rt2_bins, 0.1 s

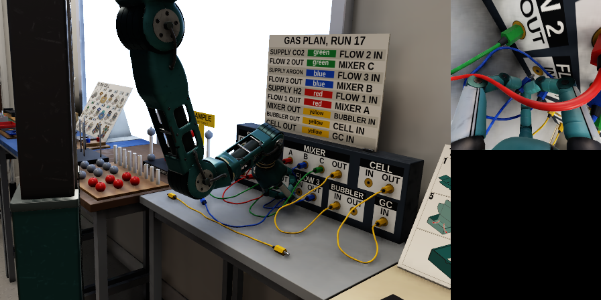R 533 233 42, 70 14 -70, 60 -65 47, 8, tips 0 -17 137, 5 3 131, -13 8 138. Base. Camera -50 -882 456, 31 93 -22, 95 -31 3

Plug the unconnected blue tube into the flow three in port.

0 130 129 128 130 127 126 255 128 128 128 128 128 128 128 128 128 128 128 128
